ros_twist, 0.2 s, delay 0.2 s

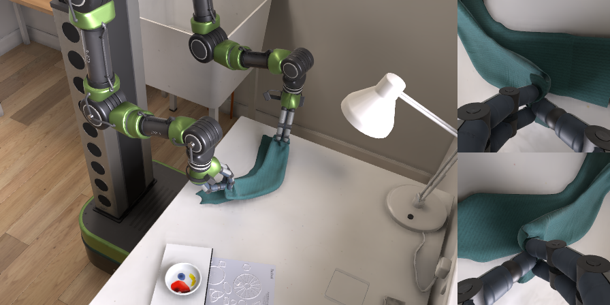R 424 -186 175, 30 52 -80, 46 66 60, 0, tips 0 -6 145, 12 2 146, -12 4 148. L 484 80 175, 13 -54 -83, -22 80 -55, 0, tips 0 7 145, 12 -4 147, -12 -5 147. Base. Camera 820 -1005 1191, -31 64 -70, 88 47 5

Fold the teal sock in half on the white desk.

right_twist: {linear: {x: -0.015, y: -0.002, z: -0.065}, angular: {x: -0.14, y: 0.17, z: 0.00}}
right_gripper: {position: 0.000}
right_thumb: {thumb_x: 0.000, thumb_y: 0.000, thumb_z: 0.000}
right_index: {index_x: 0.000, index_y: 0.000, index_z: 0.000}
right_middle: {middle_x: 0.000, middle_y: 0.000, middle_z: 0.000}
left_twist: {linear: {x: -0.013, y: 0.007, z: -0.065}, angular: {x: 0.19, y: 0.14, z: 0.04}}
left_gripper: {position: 0.001}
left_thumb: {thumb_x: 0.000, thumb_y: 0.000, thumb_z: 0.000}
left_index: {index_x: 0.000, index_y: 0.000, index_z: 0.000}
left_middle: {middle_x: 0.000, middle_y: 0.000, middle_z: 0.000}
cmd_vel: {linear: {x: 0.000, y: 0.000}, angular: {z: 0.00}}
